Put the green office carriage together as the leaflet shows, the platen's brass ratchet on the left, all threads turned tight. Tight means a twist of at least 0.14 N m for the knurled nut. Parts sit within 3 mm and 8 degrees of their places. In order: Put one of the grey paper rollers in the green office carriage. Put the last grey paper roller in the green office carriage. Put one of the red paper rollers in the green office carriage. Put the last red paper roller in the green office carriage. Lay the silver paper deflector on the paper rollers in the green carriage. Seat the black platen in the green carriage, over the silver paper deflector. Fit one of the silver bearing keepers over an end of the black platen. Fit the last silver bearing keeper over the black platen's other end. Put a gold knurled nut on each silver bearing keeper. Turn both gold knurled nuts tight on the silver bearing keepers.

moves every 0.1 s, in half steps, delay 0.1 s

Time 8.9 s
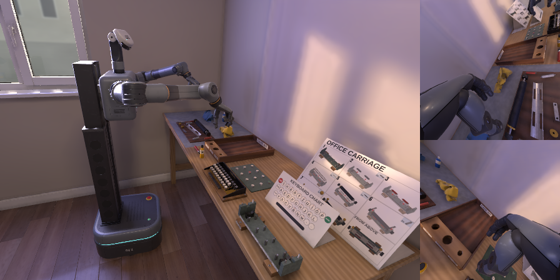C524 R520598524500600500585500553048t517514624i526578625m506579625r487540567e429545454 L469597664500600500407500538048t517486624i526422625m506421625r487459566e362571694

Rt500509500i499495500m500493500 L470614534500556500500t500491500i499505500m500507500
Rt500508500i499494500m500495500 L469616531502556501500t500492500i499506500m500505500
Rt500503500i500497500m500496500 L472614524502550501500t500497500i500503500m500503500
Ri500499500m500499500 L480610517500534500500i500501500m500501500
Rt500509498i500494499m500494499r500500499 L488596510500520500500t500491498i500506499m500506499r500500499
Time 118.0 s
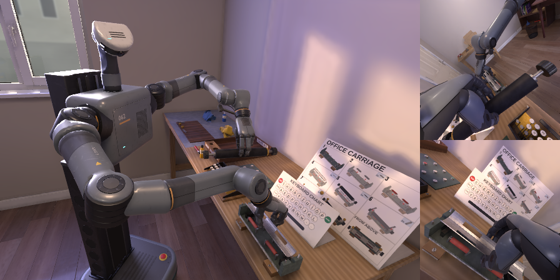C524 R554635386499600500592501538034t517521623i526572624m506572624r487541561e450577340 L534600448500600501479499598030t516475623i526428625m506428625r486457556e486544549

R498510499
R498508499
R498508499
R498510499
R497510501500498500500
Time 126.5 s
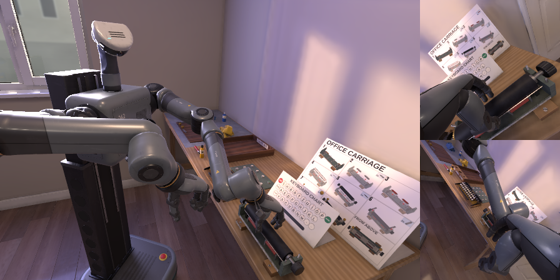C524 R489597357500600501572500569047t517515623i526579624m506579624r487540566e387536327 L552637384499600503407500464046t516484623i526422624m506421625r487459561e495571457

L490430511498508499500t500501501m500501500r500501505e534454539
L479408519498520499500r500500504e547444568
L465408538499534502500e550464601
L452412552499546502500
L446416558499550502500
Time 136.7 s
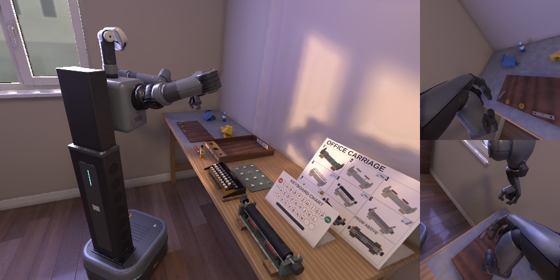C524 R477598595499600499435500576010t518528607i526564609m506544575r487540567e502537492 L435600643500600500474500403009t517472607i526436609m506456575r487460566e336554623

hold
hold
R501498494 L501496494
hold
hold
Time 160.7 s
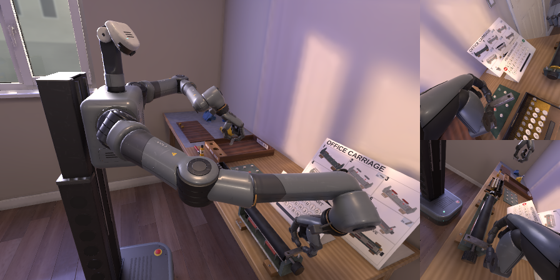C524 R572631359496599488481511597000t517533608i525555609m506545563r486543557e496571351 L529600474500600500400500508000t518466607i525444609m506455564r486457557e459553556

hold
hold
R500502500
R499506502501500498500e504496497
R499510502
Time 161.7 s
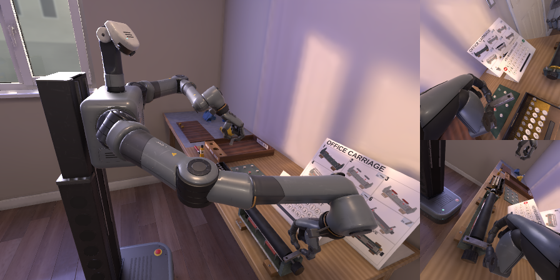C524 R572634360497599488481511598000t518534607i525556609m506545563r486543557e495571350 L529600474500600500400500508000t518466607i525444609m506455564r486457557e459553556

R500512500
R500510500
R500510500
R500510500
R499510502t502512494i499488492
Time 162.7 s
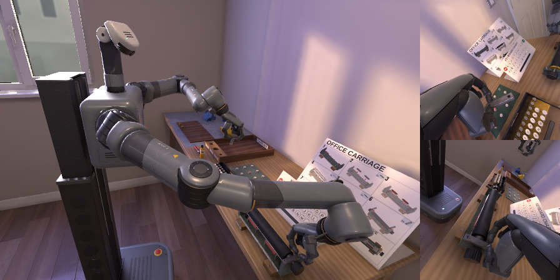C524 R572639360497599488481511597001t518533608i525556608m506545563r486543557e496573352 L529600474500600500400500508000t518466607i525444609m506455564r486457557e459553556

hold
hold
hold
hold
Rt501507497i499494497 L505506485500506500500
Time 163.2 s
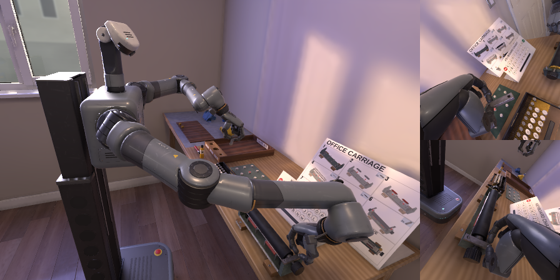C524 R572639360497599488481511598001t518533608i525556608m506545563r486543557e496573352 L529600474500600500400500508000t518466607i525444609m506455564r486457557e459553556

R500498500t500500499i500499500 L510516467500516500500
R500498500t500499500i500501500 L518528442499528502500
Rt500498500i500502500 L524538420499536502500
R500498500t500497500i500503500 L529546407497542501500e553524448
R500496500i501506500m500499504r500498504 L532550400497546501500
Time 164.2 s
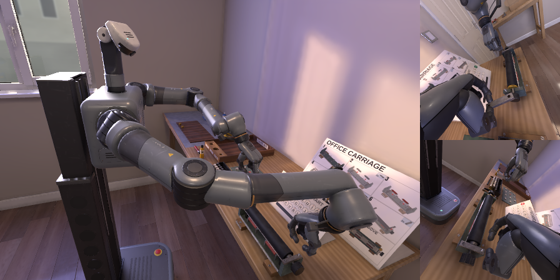C524 R571624361498599488487511599006t517530607i525562608m506544572r487540565e491568344 L543623428496600498431499573000t517466607i525444609m506455564r486457557e482566524

R454418530508554493500r500500502e411442413 L523546418496538498500e520522416
R445428538508560493500 L515544447496524498500e510524440
R443432543510562494500m500500501 L507538477496510498500
R445438544510562494500 L502524496
R451442540509556496500
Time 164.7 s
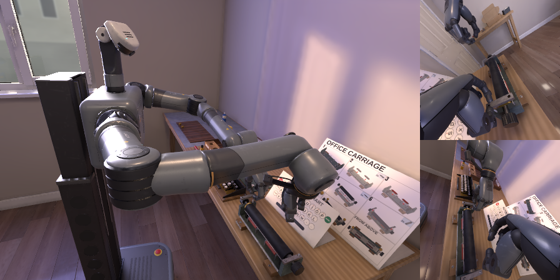C524 R557605371500600495542504591006t517530607i525562608m506544575r487540567e465548326 L546634415496600497447501585000t517466607i525444609m506455564r486457557e485571510

R462458530508542497500
R476472517507528499500
R489486508504514500500
R497498501502504501500
hold
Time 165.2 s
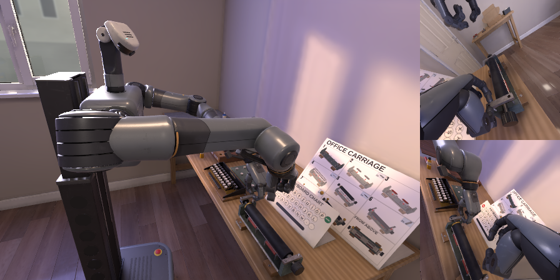C524 R551598376500600500562500579006t517530607i525562608m506544575r487540567e455536326 L546634415496600497447501585000t517466607i525444609m506455564r486457557e485571510

R500500500
Lt501489495i499512491
hold
R500498500
hold
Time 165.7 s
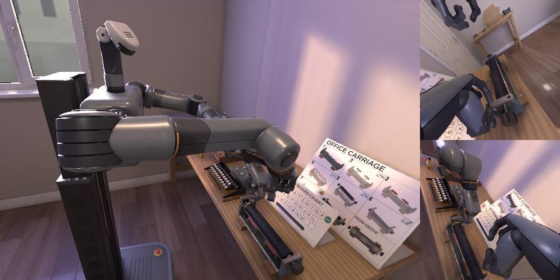C524 R551598376500600500562500579006t517530607i525562608m506544575r487540567e455536326 L546634415497600496447501585000t516466607i525444609m506455564r486457557e485571510

L498498499
hold
hold
hold
L500502500
L502506501500496500500
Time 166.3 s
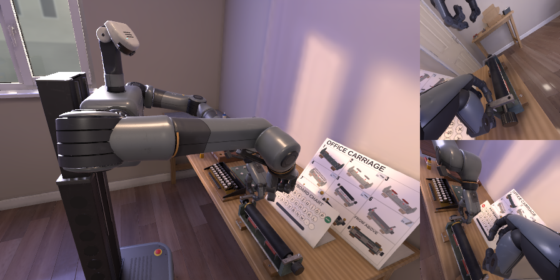C524 R551598376500600500562500579006t517530607i525562608m506544575r487540567e455536326 L546634415497600496447501585000t516466607i525444609m506455564r486457557e485571510

L500510500500494500500
L500510500501496498500
L501510498501496498500
L500512500
L500512500500498500500
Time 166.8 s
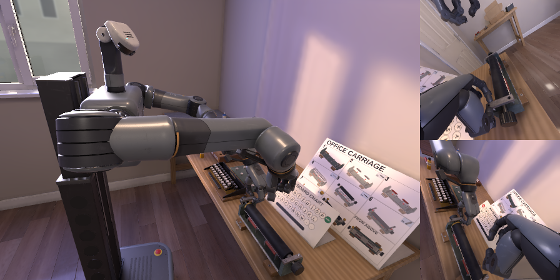C524 R551598376500600500562500579006t517530607i525562608m506544575r487540567e455536326 L547636415497600497443501582000t516466607i525444609m506455564r486457557e485572510

L500512500
L500510500
L499510502
L499510502
L500510500
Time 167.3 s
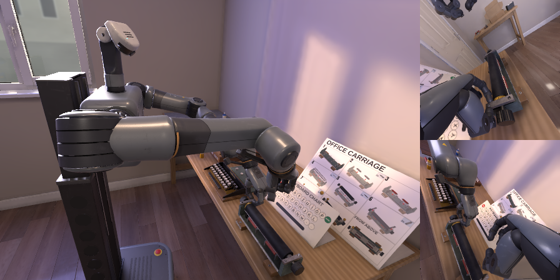C524 R551598376500600500562500579006t517530607i525562608m506544575r487540567e455536326 L547640415497600497443501582000t516466607i525444609m506455564r486457557e484574509

L500508500
hold
hold
R501500498
hold
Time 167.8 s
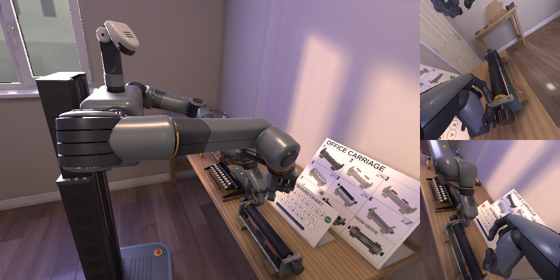C524 R551598376500600500562500579006t517530607i525562608m506544575r487540567e455536326 L547640415498600497443501582000t516466607i525444608m506455564r486457557e484574509

hold
Lt503490496i499511493
L498502499t502495498i500505497
Lt500501500i500499500
hold
L498500499t500502500i500498500
L498496499t500502500i500497501
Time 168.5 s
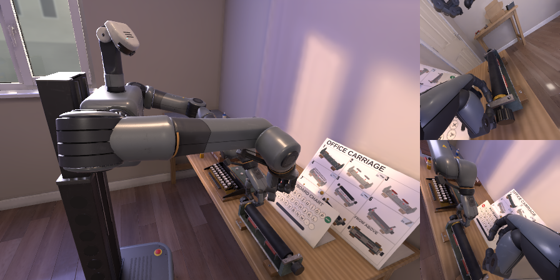C524 R551598376500600500562500579006t517530607i525562608m506544575r487540567e455536326 L547640415497600497443501582002t516468607i525443608m506455564r486457557e484574509

L498482499t500503500i500496501
L500464500t500502500
L501438507500496500500t501500500i500497500m500501504r500501503
L499418520500490500500m500501507r500502506e505452527
L498414548502474501500m500502507r500503507e497448550
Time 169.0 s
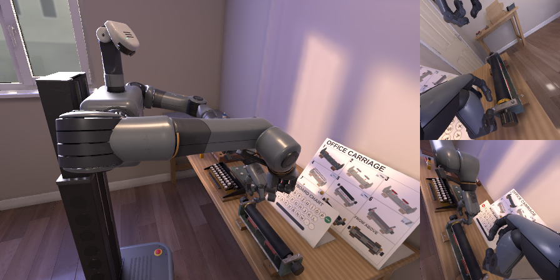C524 R551598376500600500562500579006t517530607i525562608m506544575r487540567e455536326 L547633415497600497442501581007t516470607i525439609m506455564r486457557e485571511

L498424575502460501500m500500506r500502506
R499498502 L498434593502450501500m500500505r500501504
R499498502 L499440600502446501500r500500503
L498446602504446500500
L498448602504446500500
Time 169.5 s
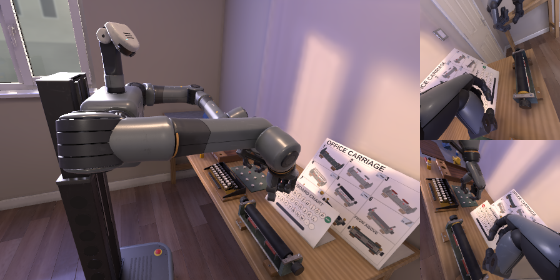C524 R551598376500600500562500579006t517530607i525562608m506544575r487540567e455537326 L547611439499600498413500549006t517470607i525438609m506456574r487460566e479559532

L498450593503450499500
L498456584502454501500e474468538
L500466563502466501500e481472524
Re500494500 L499478542502478501500e488486514
L499490520502488501500
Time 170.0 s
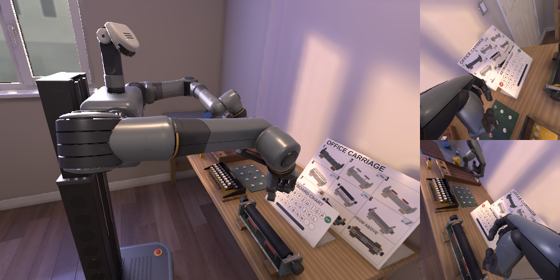C524 R551598376500600500562500579006t517530607i525562608m506544575r487540567e455537326 L546600461500600499401500511006t517470607i525438609m506456575r487460566e473553542

hold
L500504500
hold
hold
hold
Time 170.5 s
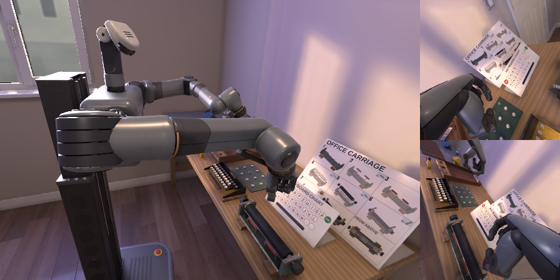C524 R551598376500600500562500579006t517530607i525562608m506544575r487540567e455536326 L546599462499600500400499508006t517470607i525438609m506456575r487460566e473552542

Lt500501501i500498502m500500501
Lt500507509i501489511m500499512
Lt500521515i502473516m500486533
Lt500532515i503463513m500456547
Lt501532507i503468504m500442537
Lt500524500i502484499m500455518
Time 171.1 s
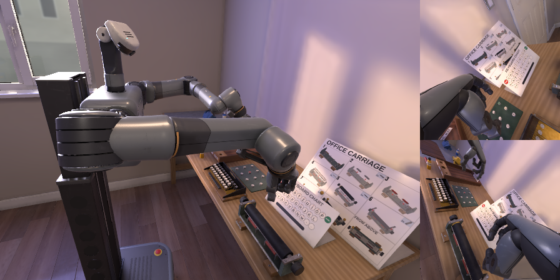C524 R551598376500600500562500579006t517530607i525562608m506544575r487540567e455536326 L546599462499600500400499508072t517499624i528401625m506421622r487460566e473552542

Lt500513498i501493498m500475502
Lt500507498m500488499
Lt500503499
hold
Rt500499502i500501503m500500501
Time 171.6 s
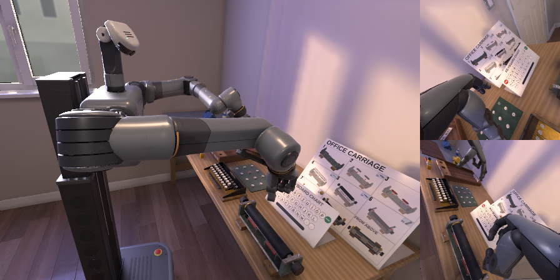C524 R551598376500600500562500579006t517530607i525562608m506544575r487540567e455536326 L546599462499600500400499508096t517513622i529394623m506393624r487460566e473552542

Rt499493508i501510511m500501511
Rt500481515i502527516m500515534
Rt500464513i503537512m500537546
Rt500465507i503532504m500558538
Ri502517500m500545518
Ri501507499m500528502
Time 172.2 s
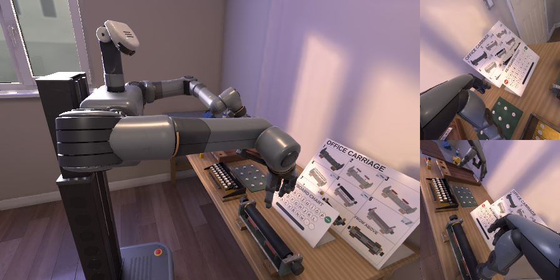C524 R551598376500600500562500579083t517494623i529602625m506587625r487540567e455536326 L546599462499600500400499508096t517513622i529394623m506393624r487460566e473552542

Rt500496499i500503499m500513499
hold
hold
hold
R500498500t500505502i499490502m500494500 L500498500t500491502i499505501m500507500
Rt500510502i498484502m500489500 Lt500486502i499511501m500512500
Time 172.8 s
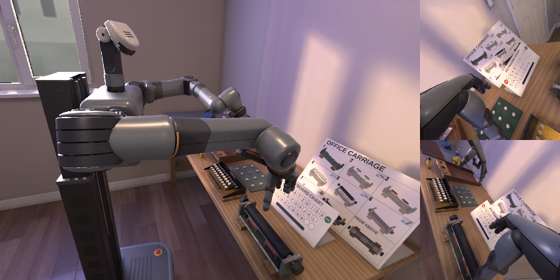C524 R551598376500600500562500579096t516487622i529606623m506607625r487540567e455536326 L546599462499600500400499508096t517513622i529394623m506393624r487460566e473552542

Rt500512502i499485501m500489500 Lt500486502i499512501m500513500
Rt500512501i499489500m500489500 Li499513500m500513500
Ri499490500m500489500 Li499512500m500513500
Ri499489500m500488500 Li499512500m500512500
Rt500503498i499489500m500488500 Lt500498498i499512500m500512500
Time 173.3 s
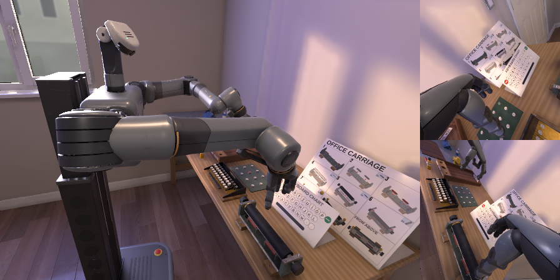C524 R551597376500600500562500579067t517503625i527585625m506590625r487540567e455536326 L547598462499600500400499508067t517496625i527413625m506413624r487460566e473552542

Rt500506499i499489500m500488500 Lt500493499i499512500m500512500
Rt500509500i499489500m500488500 Lt500491499i499512500m500512500
Rt500511500i499494500m500488500 Lt500490500i500505500m500507500
Rt500511500i500495500m500494500 Lt500489500i500505500m500504500 B498500503
Rt500510500m500495500 Lt500489500i500503500m500503500 B489500512
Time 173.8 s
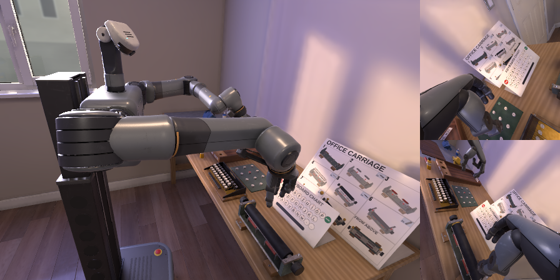C524 R551597376500600500562500579041t517513624i526570625m506571625r487540567e455536326 L546599462499600500400499508042t517487624i526428625m506429624r487460566e472552542

Rm500499500 Lt500493500i500501500m500500501 B477499527
R492494503t500504499i500497499m500496499r500500499 L492494503t500496499i500504499m500504499 B465499542
Rt500501500i500500499m500499500r500499500 Lt500499500i500501500m500501500 B454498554
R494494504t500503499i500499499m500499499r500499500 B446497562
Rt501510498i500497499m500496498r500500499 L493498501t500491498i500503499m500503499r500500499 B441496569
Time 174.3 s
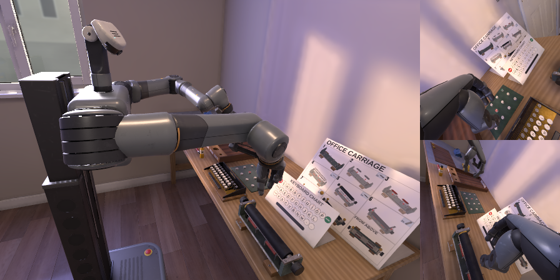C524 R544598390499600500552500585029t517522623i525567624m506568624r487540566e454536329 L529599475499600500400499496030t517478623i525432624m506432624r487460566e446552545

Rt500503500i500501500m500501500r500501500 L498500499t500499500i500499500m500500501r500500501 B439496570
Rt500505499i500499500m500498500r500501499 Lt500497500i500502500m500501500r500499500 B439496568
Rt499497501i500503501m500503501r500500501 Lt500492499i500504500m500504499r500500498 B442496565
Lt500500501i500499500m500500499r500499500 B447497560
Lm500498500r500500501 B457498549
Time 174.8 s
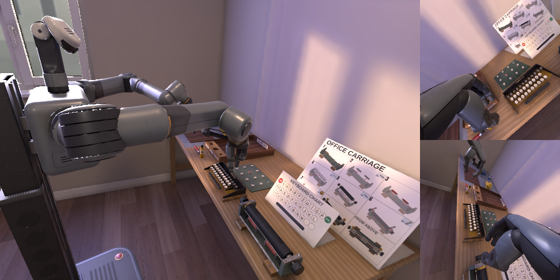C524 R518597420500600500525500597024t517527623i525567624m506567624r487540566e450537336 L479598497500600500405500467020t517471623i525435624m506435624r487459566e375552540

B467498537
R507504499 L509504500m500498501 B479499524
B491499509
R504504500 L507504499 B503499505
B515500515
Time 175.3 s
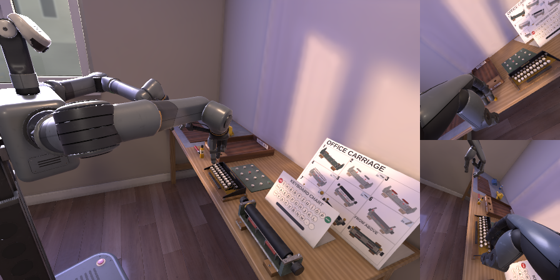C524 R507597428500600500515500599027t516525623i525569625m506569624r487540567e449536338 L461598501500600500409500458027t517475624i526431624m506431625r487459567e359552534

L503502504 B527500532
R504504511 L501504512 B536501547
B545502557
R500500509 B553503565
L500502504 B558504569
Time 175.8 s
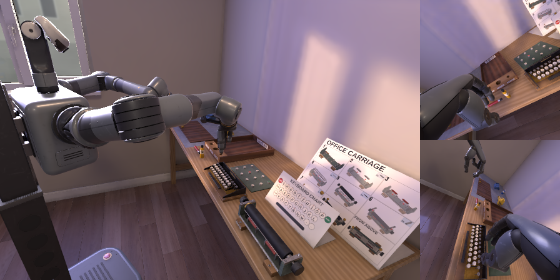C524 R517597463500600500501500600027t516525623i525569625m506569624r487540567e475536370 L461598529500600500416500446027t517475624i526431624m506431625r487459567e353552550

R499500502 L499500502 B563505574
B565505575
B564505573
B563505572
B560505568
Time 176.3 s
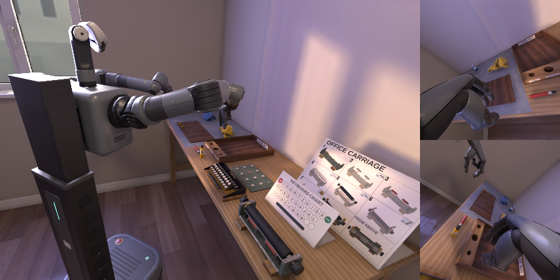C524 R519598535500600500473500596027t516525623i525569625m506569624r487540567e505537434 L447599583500600499434499425027t517475624i526431624m506431625r487459567e337552572

B556504560
B548503550
B540503542
R501496494 L501496494 B528502531
R500496491 B518502518
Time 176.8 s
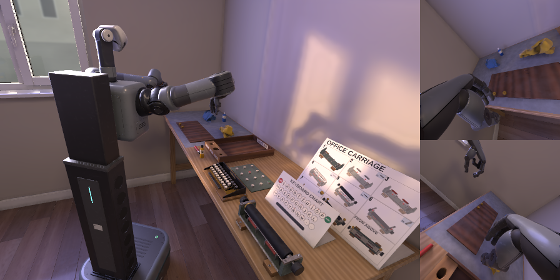C524 R508598589500600499453501588027t516525623i525569625m506569624r487540567e514537483 L427599621500600499452499412027t517475624i526431624m506431625r487459567e323552586

R502496487 L503494490 B508501505
hold
R503498495
hold
hold
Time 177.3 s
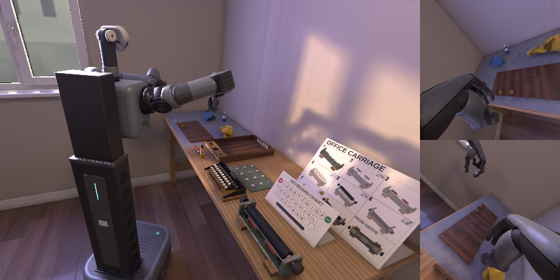C524 R507597592500600500452500588027t516525623i525569625m506569624r487540567e514536485 L426598623500600499453499412027t517475624i526431624m506431625r487459567e324552587

hold
hold
hold
hold
hold
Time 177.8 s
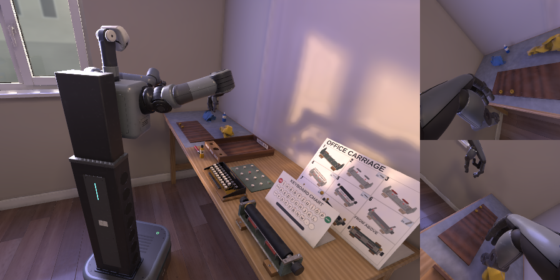C524 R507597593500600500452500588027t516525623i525569625m506569624r487540567e514536485 L426598623500600499453499412027t517475624i526431624m506431625r487459567e323552587

L509512509500502500500 B500500500
L521526520500504500500
L537544534500508500500
L551560546500512500500
L560570554502514501500
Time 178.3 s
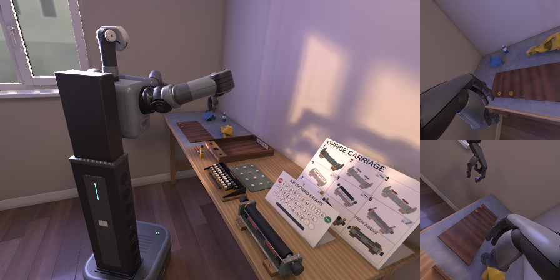C524 R506597593500600500452500588027t516525623i525569625m506569624r487540567e514536485 L431606629500600499449499414027t517475624i526431624m506431625r487459567e331557589

L564576559503514499500
L564580559503514499500e582540496
L560584554501512498500e581536489
L547586541503510499500
L530584529503508499500
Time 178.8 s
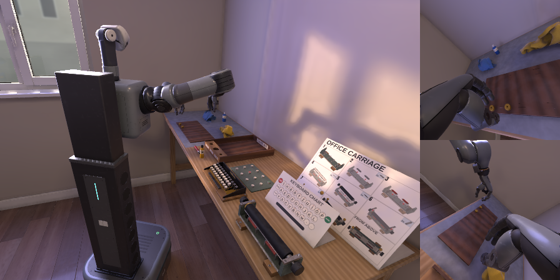C524 R507598593500600500452500588027t516525623i525569625m506569624r487540567e514537485 L449628644499600499439498421027t517475624i526431624m506431625r487459567e353568587

L514566516
L503548504
L498524499
hold
hold
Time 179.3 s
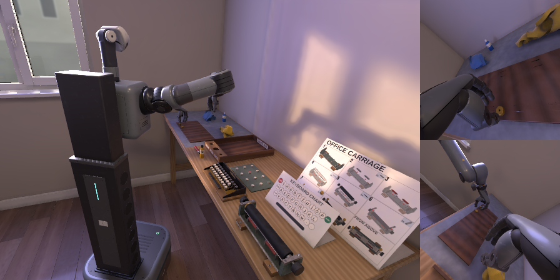C524 R507597593500600500452500588027t516525623i525569625m506569624r487540567e514536485 L451641646499600499437499422027t517475624i526431624m506431625r487459567e358574585

hold
hold
L501512503501500498500
L501526503
L501538503499500497500
L501542503
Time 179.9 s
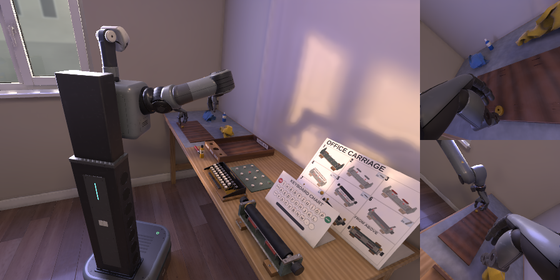C524 R506597593500600500452500588027t516525623i525569625m506569624r487540567e514536485 L452645647501600500437500422027t517475624i526431624m506431625r487459567e360578583

L501536503
L502524501
L500510500
hold
Lt500496499i500502500m500503500
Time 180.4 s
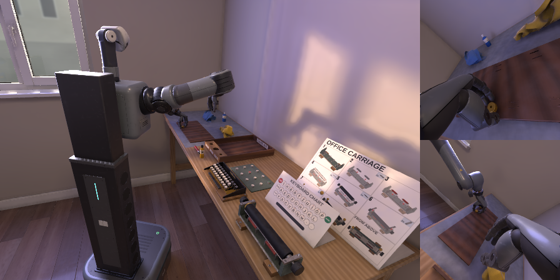C524 R507597593500600500452500588027t516525623i525569625m506569624r487540567e514536485 L452652647501600499437500422027t517475624i526431624m506431625r487459567e362581582

L500500500t500494500i499507500m500508500
Li499510500m500510500
Lt500496500i500504500m500505500
Lt500499500i500499500m500500499
Lt501494498i500500499m500501498r500500499
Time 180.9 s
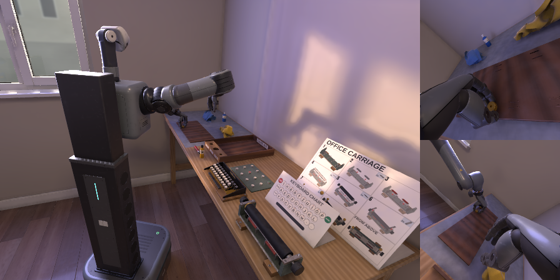C524 R507597593500600500452500588027t516525623i525569625m506569624r487540567e514536485 L452652647501600499437500422017t517471624i525437625m506438625r487459567e362581582

Lt501491497i500504499m500503498r500500497
Lt501490497i500506499m500504499
Lt500495499i500505499m500502500r500500497
Lt500497500r500500497
Lt501496499i500506498r500500497
